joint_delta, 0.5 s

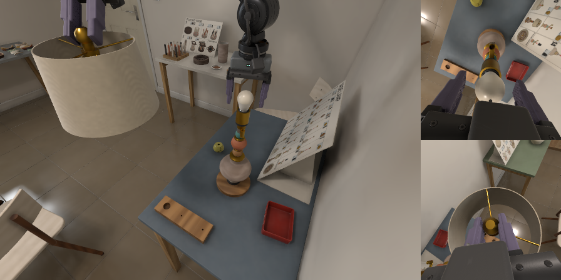R joints 44 0 -19 69 -10 -64 23, 774 -98 1343, 72 9 -69, 14 -99 1, 26. L joints 79 9 -114 35 -66 14 -68, 629 201 1147, -1 0 -100, 15 99 0, 80. Torso joints 773. Base. Camera 1105 139 1428, -73 -6 -68, -8 100 0

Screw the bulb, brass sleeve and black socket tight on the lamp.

R500500500500500501500489 L538535556563442466814500 T501 B500500500
